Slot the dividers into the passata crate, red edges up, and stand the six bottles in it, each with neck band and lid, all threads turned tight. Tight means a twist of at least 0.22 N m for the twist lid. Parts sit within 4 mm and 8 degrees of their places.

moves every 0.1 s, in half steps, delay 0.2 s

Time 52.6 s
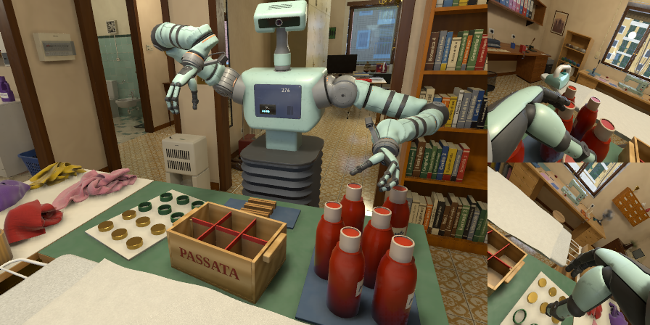C521 R456537460500600500434500425051t513509605i518572605m503574605e428485539 L576572415418542462459501591077t512505605i518416606m504416606e659553500

R435598534502526501500 L586534522500486500500
R436596533500528500500 L551542511
R436596533500526500500 L520540504
R435598534500526500500 L506524502
R435596537500526500500
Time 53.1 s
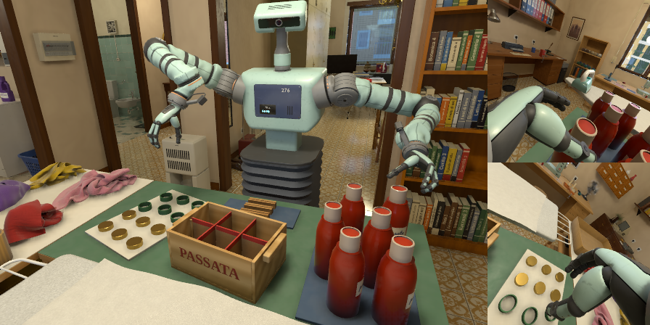C521 R438564469500600500417500444053t513507605i518572605m503572605e419497542 L602579421422543454449500586077t512505605i518416606m504416606e665553522

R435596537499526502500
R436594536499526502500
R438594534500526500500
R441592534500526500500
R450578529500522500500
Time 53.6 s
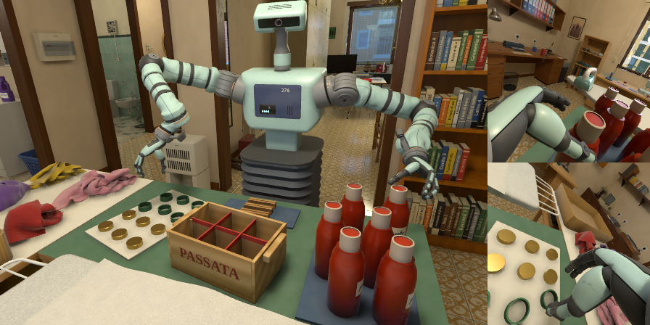C521 R420592478500600500406500466053t513507605i518572605m503572605e413510544 L603582422422543453449500586077t512505605i518416606m504416606e665556523

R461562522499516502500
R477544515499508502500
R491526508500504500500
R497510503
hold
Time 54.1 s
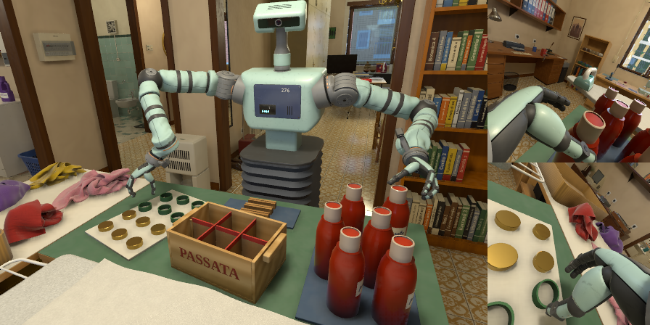C521 R408613484500600500401500483053t513507605i518572605m503572605e410522543 L602582421422543453449500586077t512505605i518416606m504416606e665556523

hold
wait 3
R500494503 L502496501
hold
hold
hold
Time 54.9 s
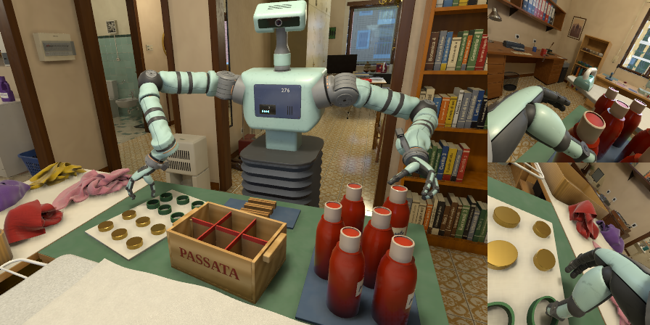C521 R407614485500600500401500484053t513507605i518572605m503572605e410523543 L603582421422543453449500586077t512505605i518416606m504416606e665556523

R515500510 L491514498
R529504519499500502500 L484532492
R530508520 L477542486499500502500
R523514516 L475548487
R512526510 L475544489
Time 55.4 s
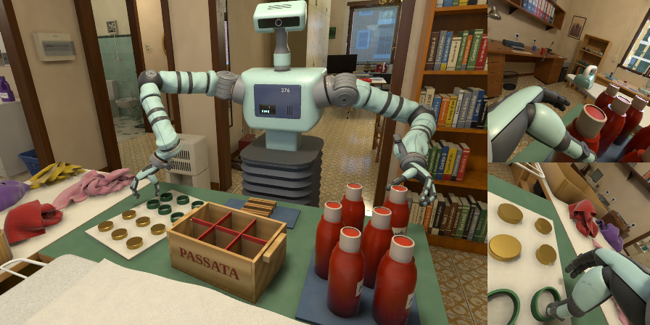C521 R411615487500600500401499484053t513507605i518572605m503572605e410523543 L600588420422542453449500586077t512505605i518416606m504416606e663560522

R505536507 L481532492
R500536503 L490516497
R499530502
R500516503 L499498504
Le501494496
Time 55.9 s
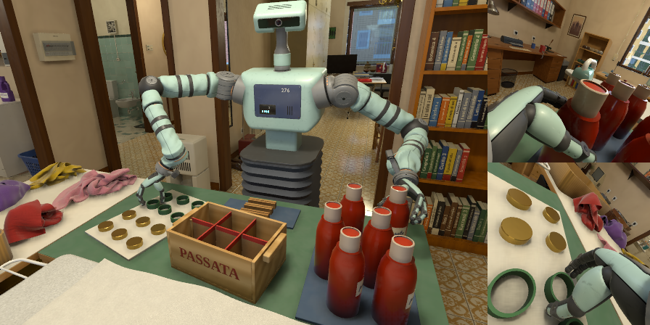C521 R414624488500600500401500484053t513507605i518572605m503572605e411528540 L595597417422542453449500586077t512505605i518416606m504416606e657572519

hold
hold
Rt500502500i500497500m500497500 L500496500500498500500t500498500i500501500m500502500
Rt500504500i500494500m500495500 Lt500493500i500507500m500507500
L500496503t500489500i500510500m500511500
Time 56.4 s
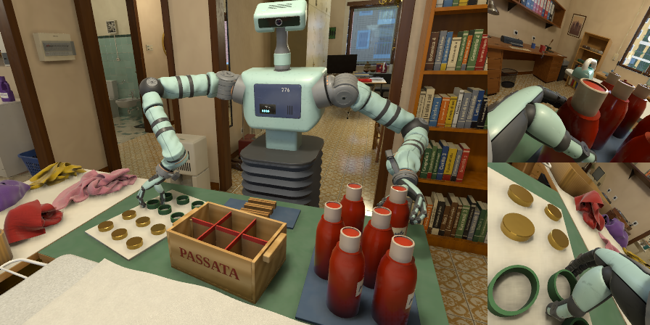C521 R414625489500600500401500484053t513507605i518572605m503572605e411530540 L595597417422542453448500586077t512505605i518416606m504416606e658571519

Ri500495500m500495500 Lt500490499i500510499m500511499
Rt500504500m500496500 Lt500504499i500509499m500506499
Lt500487500i499505500m500504499
Rt500500499m499500500 Lt502468498i499514500m500508499
Rt501515498i500490499m500496499 Lt503453492i499522499m500512499
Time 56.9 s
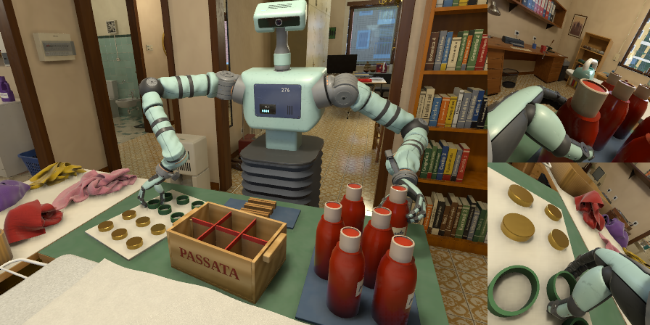C521 R414625488500600500401500484044t513509605i518566605m504566605e411530540 L595597417423542453448500585063t513501604i518427605m504425605e657572519

Rt502531493i499480496m500490498 Lt503457492i499523498
Rt503535491i499478494m501488497 L502494501t503457489i499527496m500518497
Rt502525495i499483496m501492498 L502480501
Rt501515498i500490498m501496499 L502460501
Rt500505499i500496499m500499499 L499434502
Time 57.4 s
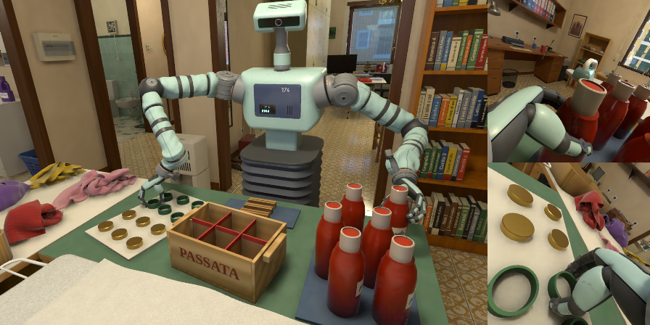C521 R414625489500600500401500484037t513514604i517563605m503564605e411530540 L595597417423542453448500585059t512495605i517425606m503423605e657571519

Rt500496500i500501500m500502500 L499410504
Rt500495500i500502500m500502500 L498394506e525420479
L495388506e524408478
Rt500502500i500498500m500500501 L489386507500502500500
Rt500510499i500493499m500496500 L480386509500504500500
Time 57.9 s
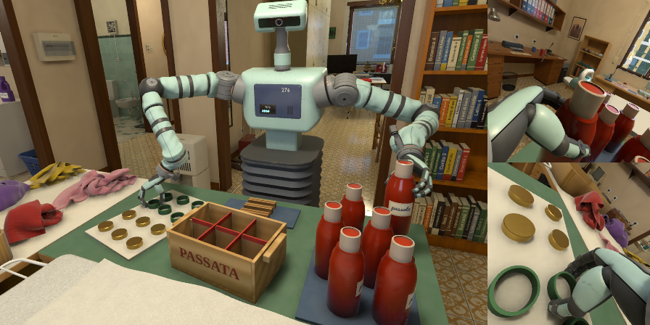C521 R414625488500600500401500484043t513510604i518565605m504565605e411530540 L596576417423542453448500585059t509496605i517426606m502423605e663558516

Rt501518498i500488498m500493499 L469392513497504500500
Rt501521496i499486497m500492498e500502500 L460400516497506500500e498440477
Rt501513498i499491499m500495499 L451420519499506502500t508458490e493446474
Rt500506500i500496500m500498500 L441444524499508502500
Rt500502500i500498500m500499500 L427466528499510502500
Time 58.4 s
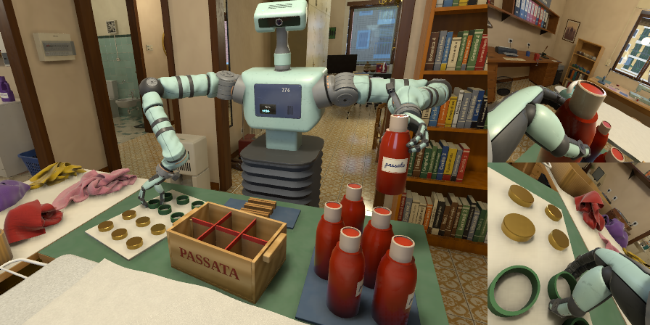C521 R414625488500600500401499484038t513512604i518563605m504564605e411530540 L588549419421542456451500587059t509496605i517426606m502423605e665536511

Rt500498500i500501500m500501500 L422482528498510499500
L435490524498508499500
Rt500503500i500498500m500499500 L453492518499506502500
Rt500507500i500496500 L465494517500506500500
Rt501512499i500493499m500497499 L466494516500504500500
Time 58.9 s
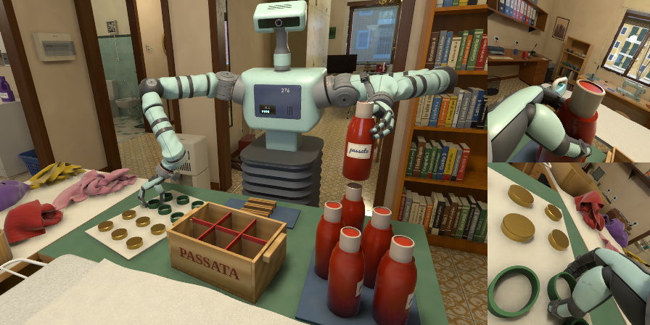C521 R414625488500600500401500484042t513510604i518564605m504564605e411530540 L569544426418542462458500591059t511496605i517426606m502424605e660525500

Rt501516498i500490498m500495499 L466494516500504500500e478468474
Rt500509499i500494499m500497499 L464494515500506500500e486500470
Rt500505500i499497500m500498500 L462492515e486528460
Rt500503500i499498500m500499500 L456492518500506500500e484550453
Rt500501500i499499500 L452492520500508500500e482586446
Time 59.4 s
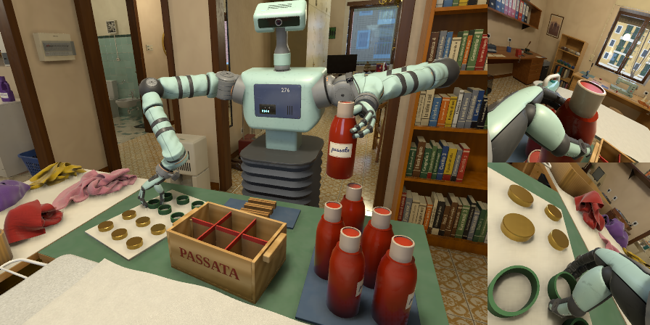C521 R414625488500600500401500484039t513512605i518563605m503564605e411530540 L559544429416542465462500592059t511496605i517426606m502424605e656518493

Rt500502500m500499500 L452490520499508502500e458668439
Rt500504500i500498500 L457488517497506500500e415738442
L469492513500504500500e375736463
Rt500506499i500496499 L473496511500504500500e379664483
Rm500498499 L471496513500504500500e404592490
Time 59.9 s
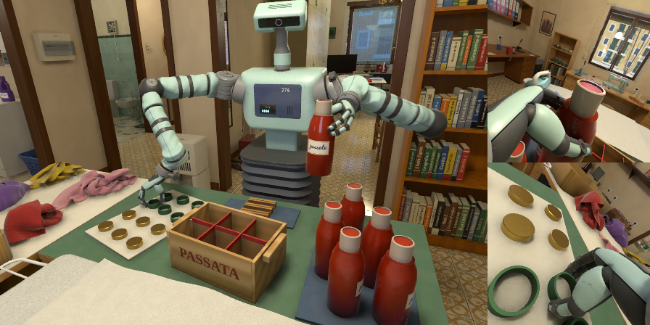C521 R414625488500600500401500484041t513510605i517564606m503564605e411530540 L547543433414542470467500594059t511496605i517426606m502424605e645555478

Rt500508499i500494499m500497499 L470494514e418560492
Ri500495500 L473494514499502502500e422550497
Rt500510499i500494499 L472494515499504502500e423544501
Rm501496500 L448494522500508500500e422526490
Rt500505500i500496499m501498500 L418494530500510500500e420506477
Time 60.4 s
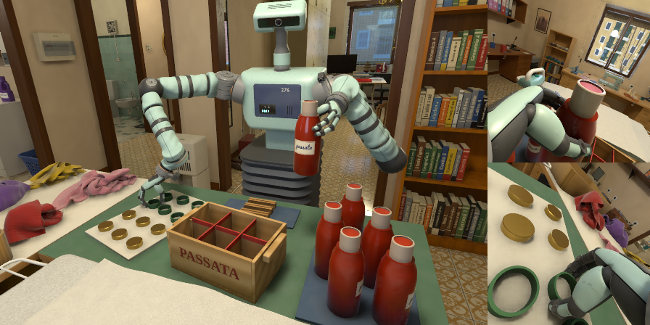C521 R414625488500600500401500484040t512511604i518563605m503564605e411530540 L539544436413542473470500595059t511496605i517426606m502424605e617583476

Ri500497500 L402492536500512500500e420498475
Rm500498500 L398492538500514500500e421494479
L401494537500514500500e425492484
Rt501506500 L402494536500512500500e426490485
L402494536499512502500e427486491
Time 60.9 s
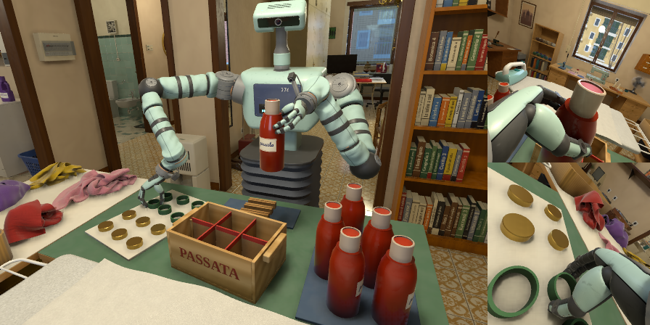C521 R414625488500600500401500484040t512510605i518562605m504563605e411530540 L515544444411543483481500598059t511496605i517426606m502424605e595586471

Rt501505500i499498500m500499500 L402494536500514503500e431484495
Rt501504500 L407494534502514501500e439482496
Rt501503500i500499500 L412496531500512500500e444480498
R500498503500498500500t500503500 L424506528500510500500e460486501
L435522524502508501500e476496504
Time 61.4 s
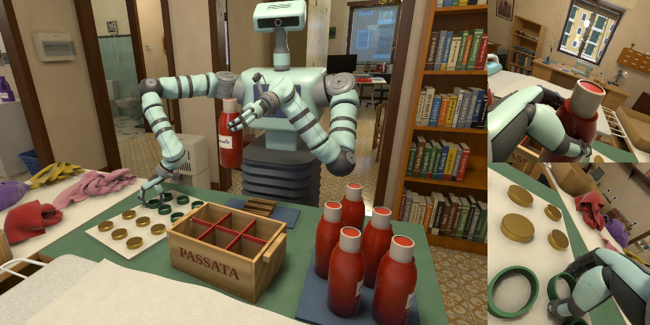C521 R414625488500600500401500484040t513510605i518563606m504563605e411530540 L487544453410543493493500600059t511496605i517426606m502424605e574582470

Rt500506499i500498499 L449548517502508501500e496510507
Rt500508499i499497499 L460572514502506501500e514520512
Rt500510499i499496499m500498499 L471588510500504503500e527526515
Ri499495499 L481598507499504502500e534530515
R503484503500502500500t500508500m500498500 L493604505e537530518
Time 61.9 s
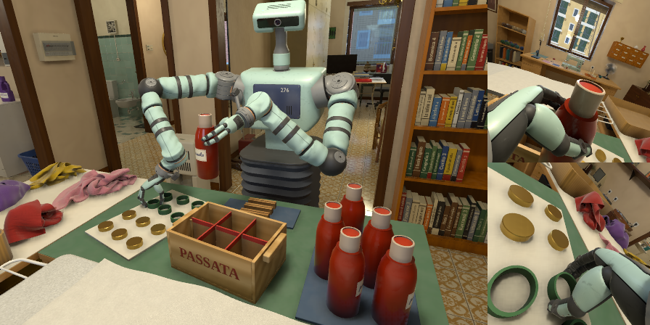C521 R413625489500600500401500483040t513510604i518563605m504563605e411530540 L470558459409543500500500600059t512496605i517426606m502424605e568582472

R504468501 L499604502e537528518
R511458496t500506500i500497500m500498500 L503596500e533524517
R522454492t500505500 L506588502e526522516
R540442484 L507570501e520516514
R557426472 L507550501e512510510
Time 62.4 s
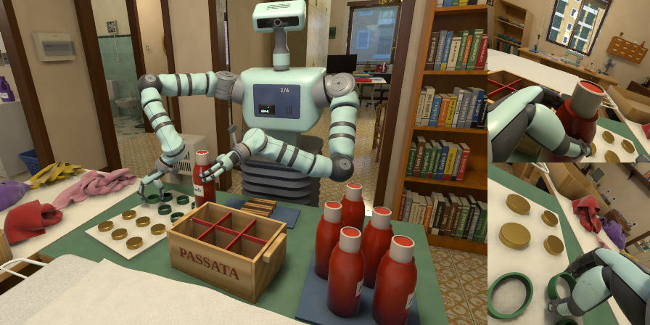C521 R415619488500600500401500484040t513511605i517563605m503564605e411526541 L467586460409542501501501600059t511496605i517426606m502424605e577590477

R569416464m500499500 L507532501e507508511
R576412462t499504500i500498500 L504518501e503510513
R579410462 L504506501e499506510
R580410460
R580408460t500503499
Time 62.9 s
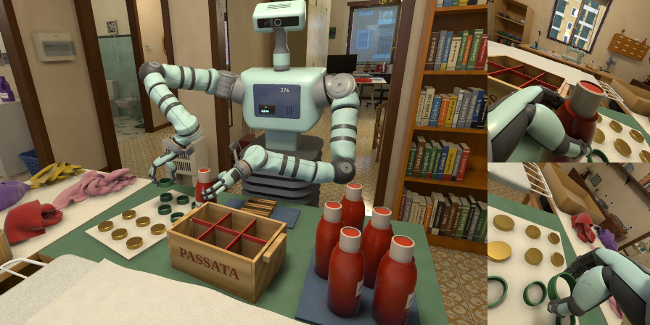C521 R432598479500600499401499484040t513510605i518563606m503564606e416515534 L467598460409542501501500600059t512496605i517426606m502424605e580594481

R579410462
R577412460
R577414460t500506499i500497499
R571430465501500498500
R560450472
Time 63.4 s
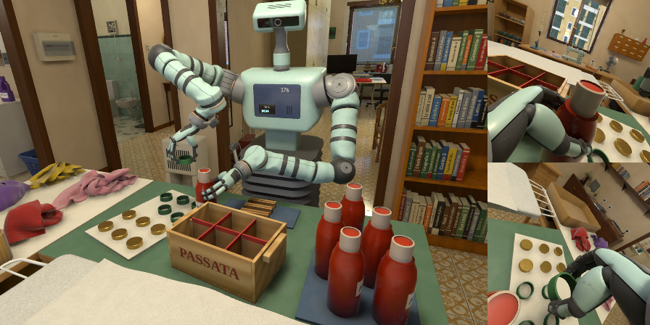C521 R453574467499600500401499484041t512510604i518563606m503564606e429501523 L467598460409542501501500600059t512496605i517426606m502424605e580595482

R546484479t501507500i500496500m500497499
R530518486
R516532493
R506536499t500505500
R502524501m501498500
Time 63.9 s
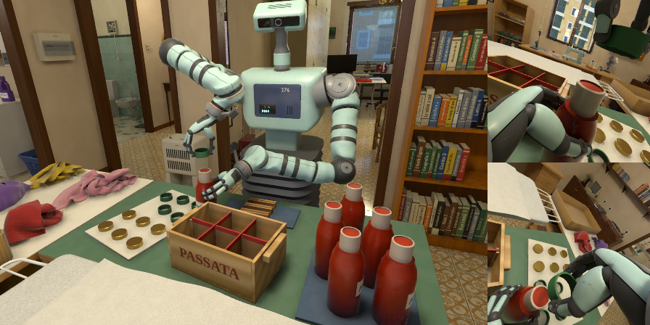C521 R466569460500600501401500484040t513511604i518563606m503564605e441497515 L468598460409542501501500600059t512496605i517426606m502424605e580595482

Ri499497500
Rt500504500i500498500m500499500
R502496504t500503500i500498499
Ri500498499
R503508500t500503500
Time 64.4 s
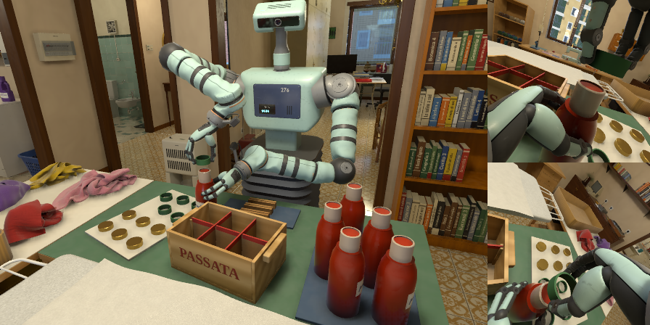C521 R466573460500600500401500484040t513510605i518563606m504564606e441501513 L467598460409542501501500600059t512496605i517426606m502424605e580595482

R505524497t500505500 Lt504458490m502518498
R504524498t500507499i500496499m500498499
R503518500t500509499i500495499m500497499
R502512501
R502510504
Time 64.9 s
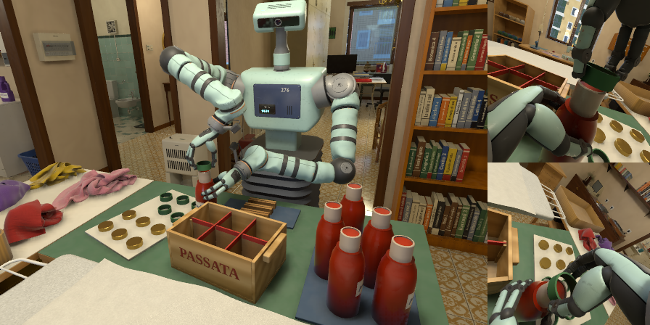C521 R466578459500600500401500484040t513510604i518563605m503564605e442503511 L467598460409542501501500600059t512496605i517426606m503424606e580595482

R502506504t500507500i499496500
Rt501506500
Ri499497500
Rt500505500m501498500
hold
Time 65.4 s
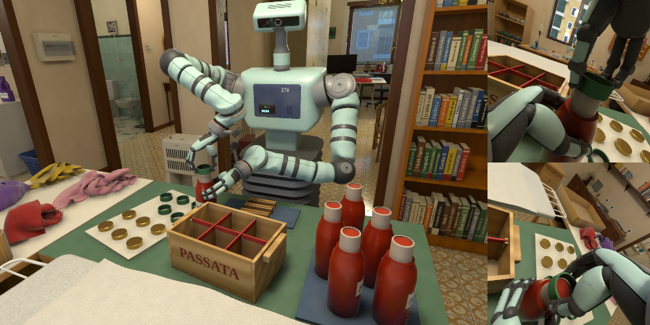C521 R466581459500600500401500484040t513511605i517563605m503564605e442505511 L467598460409542501501500600059t512496605i517426606m503424606e580595482

hold
Rt500504499i500498499
R503498503m500499499
Ri500498500
R503496503t500506500i500497500m500498499
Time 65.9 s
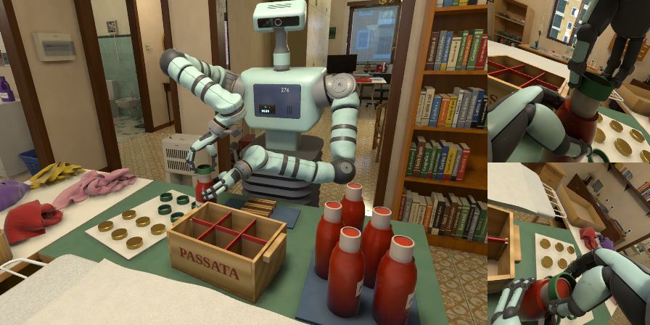C521 R466581459500600500401500484040t513510605i517563605m504564606e442505511 L467598460409542501501500600059t512496605i517426606m503424606e580595482

Rt500509500i500495500m500497500
Ri500494499
R502502504m500497499
R502518504t500506499i500496499m500497499
R502528501t500505499
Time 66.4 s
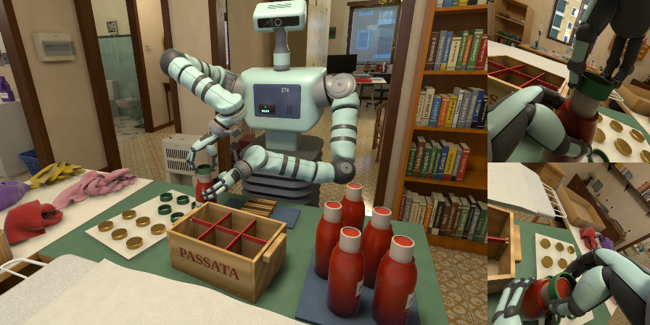C521 R467581459500600500401500484039t513511605i518563605m504564606e442505510 L467598460409542501501500600059t512496605i517426606m503424606e580595482

R502526501i500497500m500498500
R500518503t500507500
Rt501509499i499495499m500497499
hold
Rt501507499i499495499
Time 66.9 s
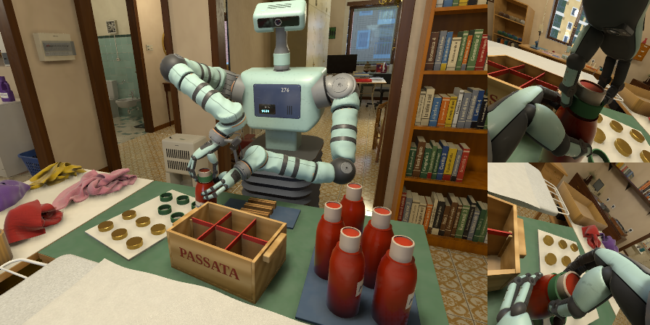C521 R466588459500600500401500484041t512510604i518563606m504564606e442509509 L467598460409542501501500600059t512496605i517426606m503424606e580595482

Rt500508499
Rt500505500i500497500m500498500
Rt500501500i500499500m500499500
R503496503t500499500i500501500m500501500
R503494503t500499500i500502500m500502500
R502486501t500498500i500502500m500503500
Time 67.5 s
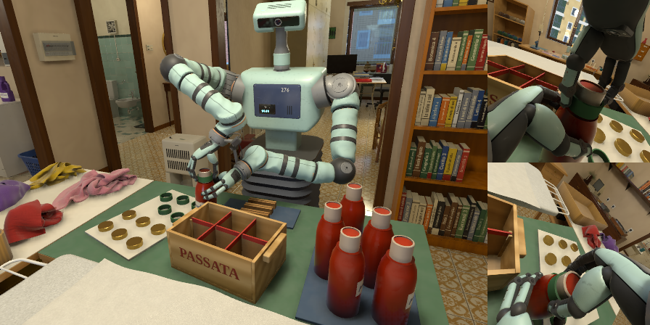C521 R466587460500600500401500484042t513509604i518563605m503564605e442509509 L467598460409542501501500600059t512496605i517426606m503424606e580595482

R500468503t500498500i500503500m500503500
R500450503t500496500i500507500m500507500
R496436499500496500500t500498500e493468518
R484438492500490500500t500499500m500504500e489472519
R461462478499480502500i500502500e476488522
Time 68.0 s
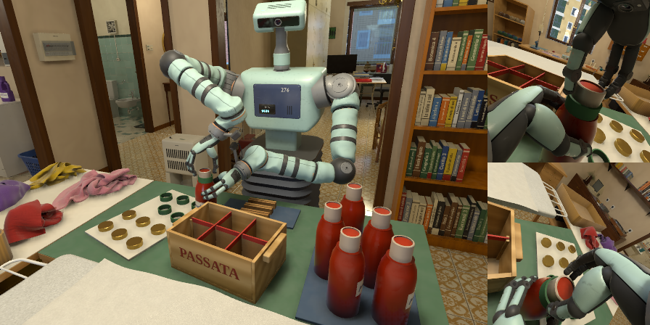C521 R466581459500600500401500484049t513506604i518568605m503569605e442505510 L467598460409542501501500600059t512496605i517426606m503424606e580595482

R437492466499468502500
R418520458500458500500
R409532450500452500500
R406540450499448502500
R404542449497448500500t500501500
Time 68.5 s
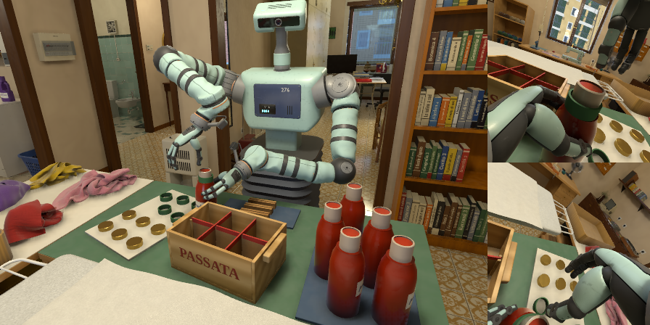C521 R453575452500600500408500461054t513505604i518572605m503572605e433504518 L468598460409542501501500600059t512496605i517426606m503424606e580595482

R406542447497450500500
R410550451497452500500
R419566456497456500500
R436582465497464500500
R458598478497476500500
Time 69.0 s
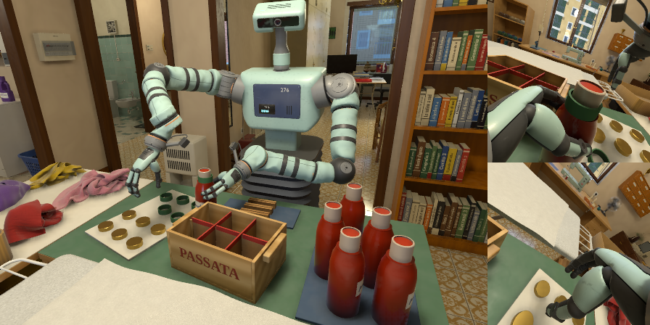C521 R427588437500600501437501423054t513506604i518572605m503572605e423518523 L467598460409542501501500600059t512496605i517426606m503424606e580595482

R479596491497488500500
R497572497
R504544501
R506518502499500502500
hold
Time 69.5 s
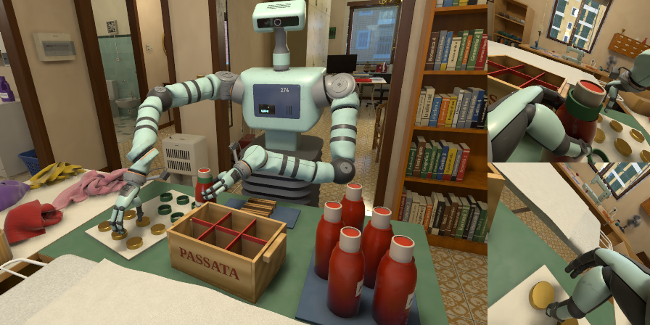C521 R416612431501600500453501412054t513506604i518572605m503573605e424537520 L467598460409542501501500600059t512496605i517426606m503424606e580595482

R503496503
hold
R503504503
R504524501
R504538501
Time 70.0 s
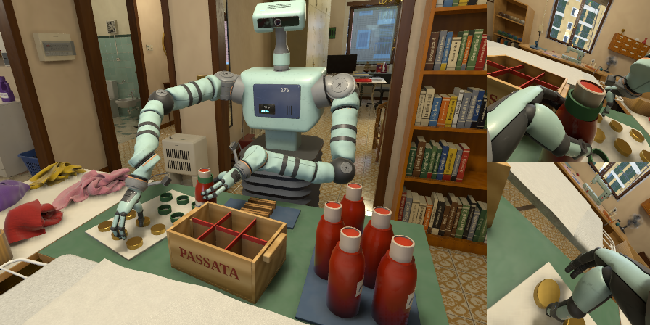C521 R416615431500600500453500412054t513506604i518572605m503573605e425539520 L467598460409542501501500600059t512496605i517426606m503424606e580595482

R503542503
R503534503
R502516504
R505500504
hold
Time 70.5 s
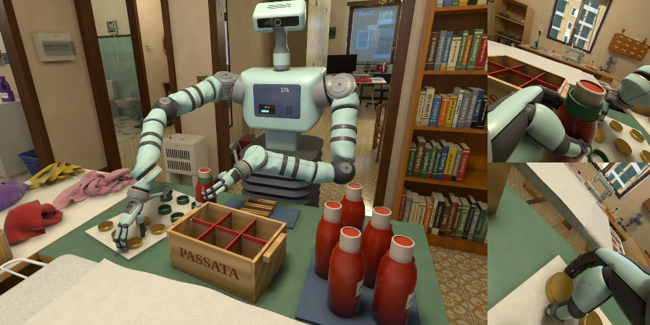C521 R416625431500600500453500412054t513506604i518572605m503573605e428546518 L467598460409542501501500600059t512496605i517426606m503424606e580595482

hold
R503498503t500505500i500496500m500495500
R503498503500498500500t500511500i500490500m500490500
Rt500512500i500488500m500488500
Rt500504500i500495500m500495500
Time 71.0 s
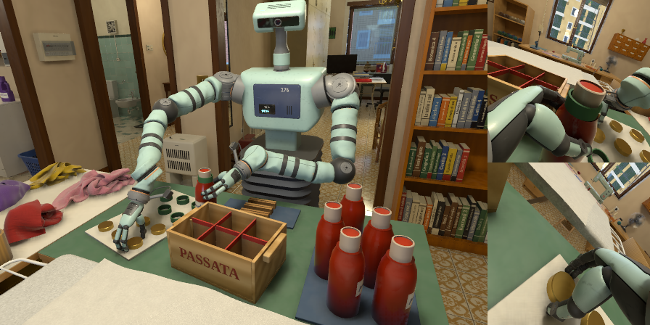C521 R416625431500600500453500412050t513508604i518571605m503571605e428546518 L467598460409542501501500600059t512496605i517426606m503424606e580595482

Rt501516498i500492499m501498499
Rt503531492i499483496m501494498
Rt504541484i499475492m501489496
Rt504539485i499474492m500488496
Rt504540483i499471490m500484495
